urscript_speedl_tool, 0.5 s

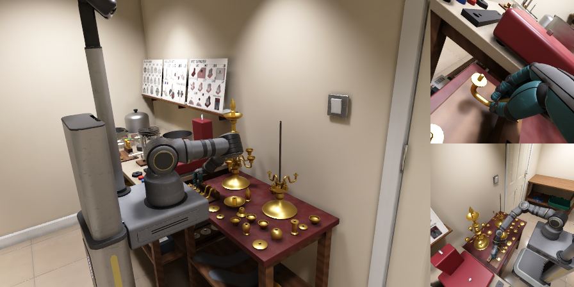R -131 658 1365, -22 97 0, -55 -13 82, 2, tips 13 33 104, 20 46 104, 6 50 105. Base. Camera 704, -2 31 95, 100 6 0

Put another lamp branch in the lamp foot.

speedl(in_tool([0.008, 0.005, -0.035, 0.00, 0.00, 0.00]), a=5)
rq_move(255)
set_thumb([0.000, 0.000, 0.000])
set_index([0.000, 0.000, 0.000])
set_middle([0.000, 0.000, 0.000])
set_base([0.000, 0.000, 0.000])
